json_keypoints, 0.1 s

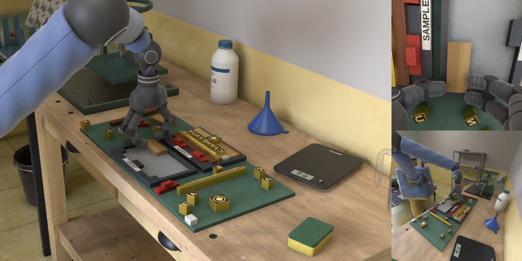R 593 -497 910, -1 1 -100, -86 50 1, 29, tips 0 -28 159, 15 24 161, -15 24 161. Base. Camera -680 -1281 1626, 81 41 -42, 45 -89 1
{"arm": {"points": [593.3, -497.9, 1030.1, 613.9, -509.5, 909.9, 571.3, -484.7, 910.3], "thumb": [0.0, -27.5, 159.1], "index": [15.2, 24.3, 160.7], "middle": [-15.2, 24.2, 160.9]}, "base": [0.0, 0.0, 0.000]}

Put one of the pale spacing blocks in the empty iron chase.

{"arm": {"points": [594.0, -498.0, 1034.3, 616.4, -510.5, 914.1, 570.6, -483.9, 914.5], "thumb": [0.0, -29.9, 159.1], "index": [15.2, 26.8, 160.7], "middle": [-15.2, 26.7, 160.9]}, "base": [0.0, 0.1, 0.000]}
